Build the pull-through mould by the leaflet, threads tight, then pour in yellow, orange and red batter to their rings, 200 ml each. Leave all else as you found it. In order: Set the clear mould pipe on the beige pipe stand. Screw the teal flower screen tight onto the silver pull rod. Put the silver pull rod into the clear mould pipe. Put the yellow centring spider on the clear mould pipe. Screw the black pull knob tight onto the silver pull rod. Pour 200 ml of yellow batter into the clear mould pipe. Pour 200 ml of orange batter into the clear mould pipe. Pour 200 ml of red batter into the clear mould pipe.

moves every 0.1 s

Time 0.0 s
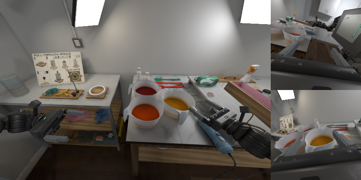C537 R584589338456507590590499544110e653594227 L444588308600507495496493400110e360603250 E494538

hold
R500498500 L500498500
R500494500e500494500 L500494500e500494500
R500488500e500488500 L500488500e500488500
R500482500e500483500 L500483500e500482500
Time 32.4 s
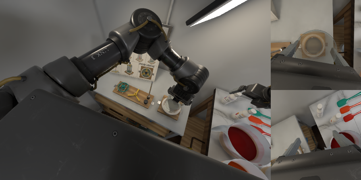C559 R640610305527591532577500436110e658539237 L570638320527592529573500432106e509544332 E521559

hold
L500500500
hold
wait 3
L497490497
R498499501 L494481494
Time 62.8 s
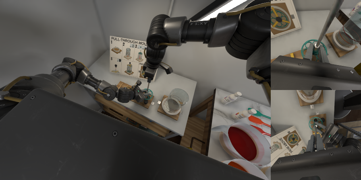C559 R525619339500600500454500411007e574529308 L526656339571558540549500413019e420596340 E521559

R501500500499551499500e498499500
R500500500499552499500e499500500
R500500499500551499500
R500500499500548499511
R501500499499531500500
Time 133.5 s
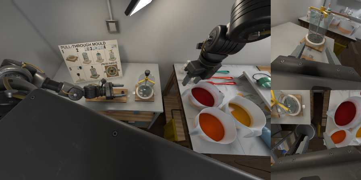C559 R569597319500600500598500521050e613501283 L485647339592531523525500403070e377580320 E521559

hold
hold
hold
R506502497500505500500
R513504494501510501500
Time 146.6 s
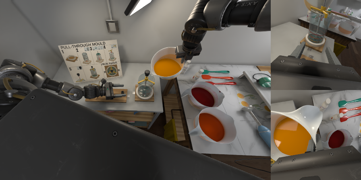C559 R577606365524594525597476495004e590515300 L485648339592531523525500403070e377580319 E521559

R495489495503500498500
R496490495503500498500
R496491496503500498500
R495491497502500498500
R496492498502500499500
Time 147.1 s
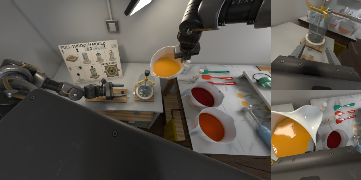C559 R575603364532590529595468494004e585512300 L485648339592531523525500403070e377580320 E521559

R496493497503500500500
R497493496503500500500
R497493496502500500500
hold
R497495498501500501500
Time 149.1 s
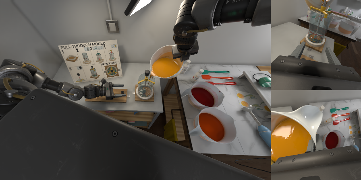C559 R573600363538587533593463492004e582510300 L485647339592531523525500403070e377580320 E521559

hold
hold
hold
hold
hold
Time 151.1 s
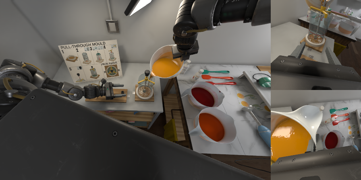C559 R574600363538586533592462492004e582510300 L485648339592531523525500403070e377580320 E521559

R499497499
hold
hold
R498495499501500501500
hold
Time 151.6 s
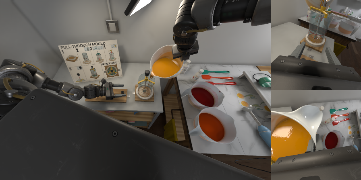C559 R574599363539586533592461492004e581510300 L485648339592531523525500403070e377580320 E521559

hold
hold
hold
hold
hold
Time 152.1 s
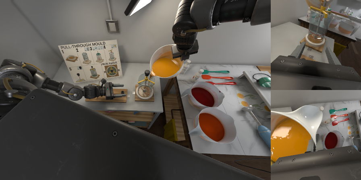C559 R573599363539586533592461492004e581509300 L485648339592531523525500403070e377580320 E521559

hold
hold
hold
R498496498501500501500
hold
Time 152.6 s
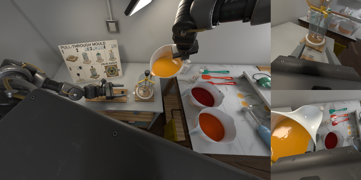C559 R573599363540585534592461492004e581509300 L485648339592531523525500403070e377580320 E521559

R498495498501500501500
hold
hold
R499498499
hold
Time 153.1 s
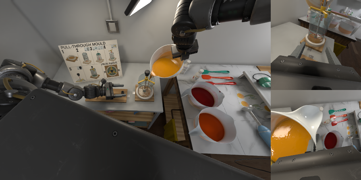C559 R573598363540585534591460492004e580509300 L485648339592531523525500403070e377580320 E521559

hold
hold
hold
hold
hold
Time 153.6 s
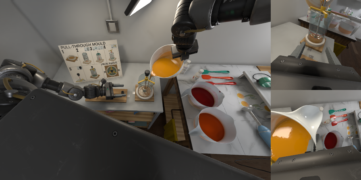C559 R573598363540585534591460492004e580509300 L485648339592531523525500403070e377580320 E521559

hold
hold
R498496499501500501500
hold
R499497498501500502500
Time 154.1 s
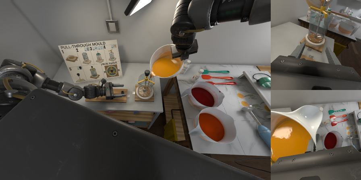C559 R573598363541585534591459492004e580509300 L485648339592531523525500403070e377580320 E521559

hold
hold
R499497499
hold
hold
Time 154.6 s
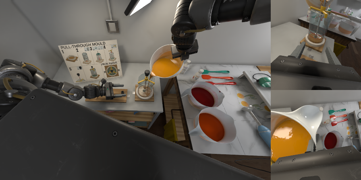C559 R573598363541585534591460492004e580509300 L485647339592531523525500403070e377580320 E521559

hold
hold
hold
hold
hold
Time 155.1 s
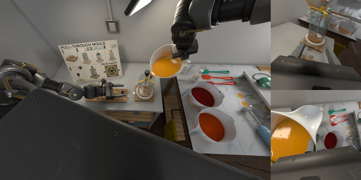C559 R573598363541585534591460492004e580509300 L485647339592531523525500403070e377580320 E521559

hold
hold
hold
hold
hold
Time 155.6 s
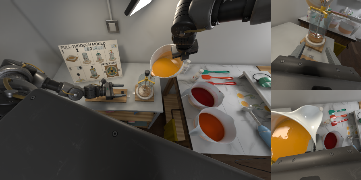C559 R573598363541585534591460492004e580509300 L485648339592531523525500403070e377580320 E521559

hold
hold
hold
R502503501498500506500
R505509502496500511500
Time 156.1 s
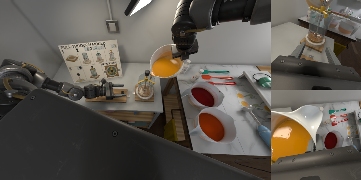C559 R573599363538586533592462493004e582509300 L485647339592531523525500403070e377580320 E521559

R508513502495501513500
R507513503495500513500
R505512502495500512500
R502510502496500511500
R500510501496500510500
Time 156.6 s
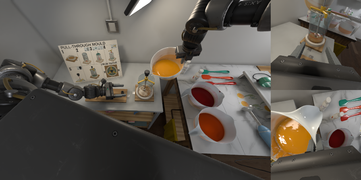C559 R576607364520595523598480496004e591516300 L485647339592531523525500403070e377580320 E521559

R501510500496501510500
R500508501496500509500
R501508500497500509500
R500506500498500508500
R501505498498501507500
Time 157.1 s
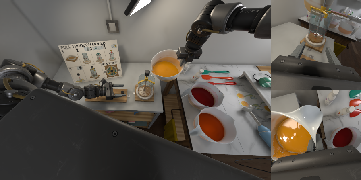C559 R577613365508598516600493496004e596522301 L485648339592531523525500403070e377580319 E521559

R499503499498500506500
R499501498499500505500
hold
hold
R499496499
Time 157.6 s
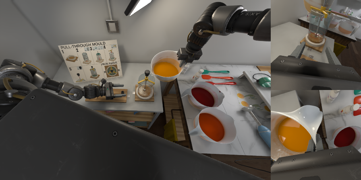C559 R577615365504599514600497496004e597524301 L485648339592531523525500403070e377580320 E521559

hold
hold
hold
R499498499499500503500
hold
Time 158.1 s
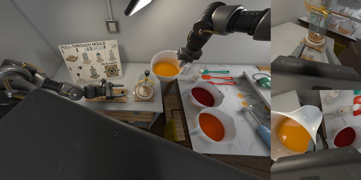C559 R577615365503599513600497496004e597524301 L485647339592531523525500403070e377580320 E521559

hold
R499497499501500502500
hold
hold
hold
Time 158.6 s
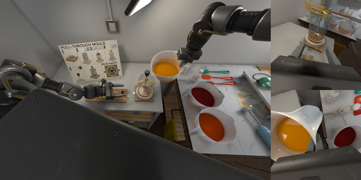C559 R577615365503599513600497496004e597524301 L485647339592531523525500403070e377580320 E521559

hold
hold
hold
hold
hold
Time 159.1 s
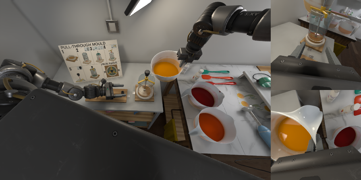C559 R577615365503599513600497496004e597524301 L485647339592531523525500403070e377580320 E521559

hold
hold
R505498503498500506500
R512500506496500510500
R517503508494501512500
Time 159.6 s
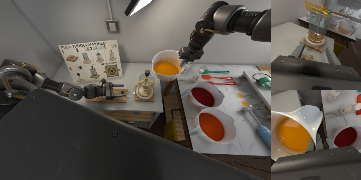C559 R580615366497600509600503497004e597526302 L485647339592531523525500403070e377580320 E521559

R519504507494502512500
R521502501496506512500
R524501492497511510500
R525498482498515506500
R524497474499518504500
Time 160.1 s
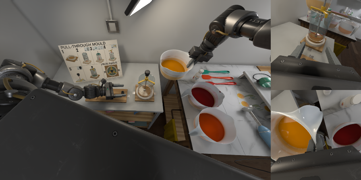C559 R592618364483598503597517481004e604532300 L485648339592531523525500403070e377580319 E521559

R522494470500519503500
R522492471500518503500e544493472
R521492472500518503500e539495472
R521495473501518503500e537498471
R521496473501518503500
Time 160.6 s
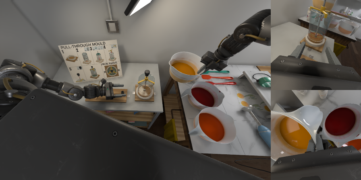C559 R604616350485599508584517449004e626529286 L485647339592531523525500403070e377580320 E521559

R522495473501518503500
R522495472501518503500
R522496472501518503500
R522496472501518503500
R521495471501519502500
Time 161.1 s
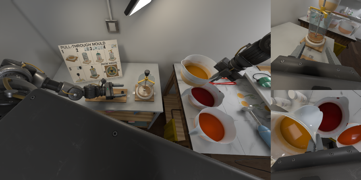C559 R616616336488598513562518423004e641530270 L485647339592531523525500403070e377580320 E521559

R521495471501519502500
R522495472501518502500
R522496473502518502500
R522495473502518501500e515499469
R523494473501518501500
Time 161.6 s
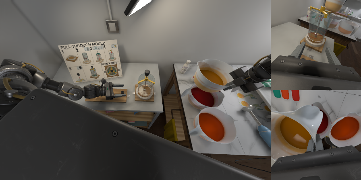C559 R628615321493598516531517406004e650531254 L485647339592531523525500403070e377580320 E521559

R523494473502518501500
R521495472502519501500
R521495472502519501500
R522495473502518501500
R523496472502518500500
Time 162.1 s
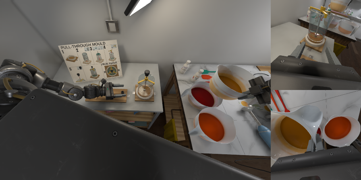C559 R640614307498599517497517401004e657533238 L485648339592531523525500403070e377581320 E521559

R523496472502518500500
R521496472502519500500
R522495472502519500500
R523495472502518500500e502502472
R522500472502518500500
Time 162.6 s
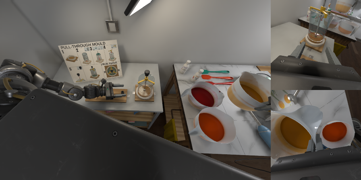C559 R653613292503599515463516408004e659535223 L485647339592531523525500403070e377580320 E521559

R521507473502518499500
R516520479502514499500
R512532486502509499500
R506540493502504499500
R502542498
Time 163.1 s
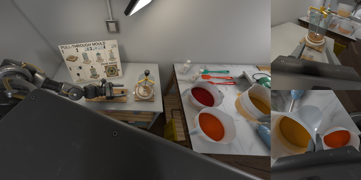C559 R660627282506599514443515419004e660542215 L485647339592531523525500403070e377580320 E521559

R499543500
R499542501e499512513
R498540500502500498500e500512513 Le500500500
R499534501
R498526500
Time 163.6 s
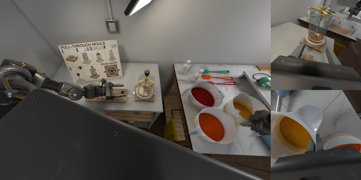C559 R660650282506599514443515419004e660549220 L485647339592531523525500403070e377580320 E521559

R499516501
R499510500
R499507500
R499503500
hold
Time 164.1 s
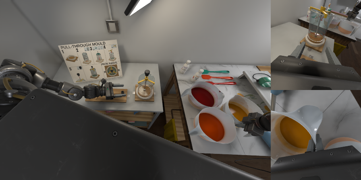C559 R661657282508598515443518420004e661552222 L485647339592531523525500403070e377580320 E521559

hold
hold
R499499500501500502500
hold
R499499500
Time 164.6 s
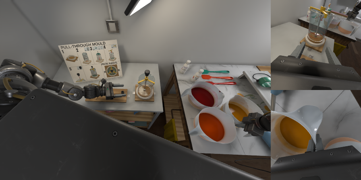C559 R661657282508598516443518420004e661552222 L485647339592531523525500403070e377580320 E521559

hold
R500500500500500499532
hold
hold
hold
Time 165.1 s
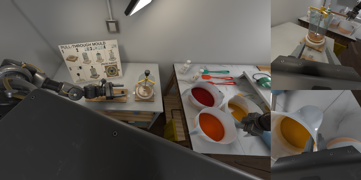C559 R661657282509598515443518420024e661552222 L485647339592531523525500403070e377580320 E521559

R500500500500500501500
hold
hold
hold
R498489498500500499500
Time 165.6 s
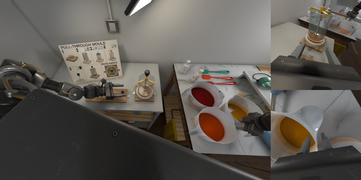C559 R661657282509598515443518420036e660552222 L485647339592531523525500403070e377580320 E521559

R497477496
R496465494500500499500
R495459493
R492456494499497500500
R488458495498493500500
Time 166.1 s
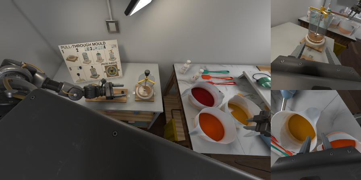C559 R658639280510598516445518419036e661546214 L485647339592531523525500403070e377580320 E521559

R482467498497488499500
R478478500496484498500e500487507
R477487502496482498500
R477493503496481499500
R477497503495481499500
